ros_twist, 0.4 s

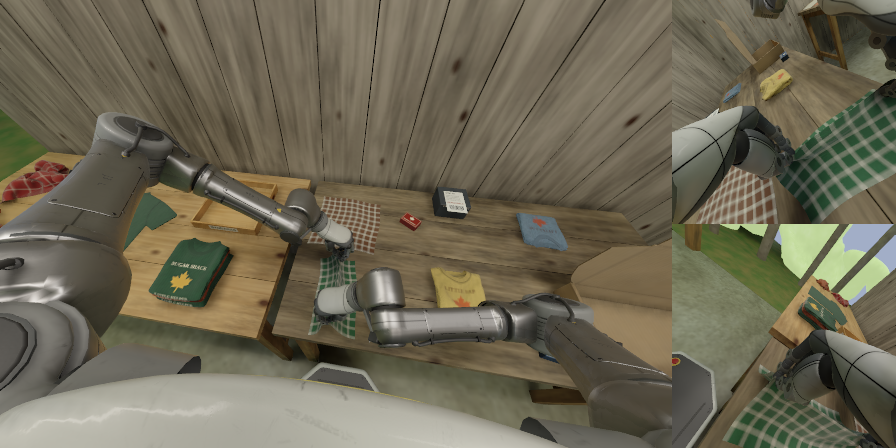R 304 52 89, 0 0 -100, 0 100 0, 0, tips 19 53 130, 26 61 135, 6 57 135, -11 55 132. L 504 59 87, 0 0 -100, 0 100 0, 0, tips 19 -53 131, 26 -61 136, 5 -58 134, -11 -54 131. Base. Head 9 52. Camera 130 12 733, 61 9 -79, 15 -99 0

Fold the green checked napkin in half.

right_twist: {linear: {x: -0.026, y: -0.018, z: 0.077}, angular: {x: 0.00, y: 0.00, z: 0.00}}
right_gripper: {position: 0.000}
right_thumb: {thumb_x: 0.000, thumb_y: 0.000, thumb_z: 0.000}
right_index: {index_x: 0.000, index_y: 0.000, index_z: 0.000}
right_middle: {middle_x: 0.000, middle_y: 0.000, middle_z: 0.000}
right_ring: {ring_x: 0.000, ring_y: 0.000, ring_z: 0.000}
left_twist: {linear: {x: -0.023, y: -0.023, z: 0.077}, angular: {x: 0.00, y: 0.00, z: 0.00}}
left_gripper: {position: 0.000}
left_thumb: {thumb_x: 0.000, thumb_y: -0.002, thumb_z: 0.001}
left_index: {index_x: 0.000, index_y: 0.003, index_z: -0.002}
left_middle: {middle_x: 0.000, middle_y: 0.000, middle_z: 0.000}
left_ring: {ring_x: 0.000, ring_y: 0.000, ring_z: 0.000}
cmd_vel: {linear: {x: 0.000, y: 0.000}, angular: {z: 0.000}}
head: {pan: 0.00, tilt: 0.00}
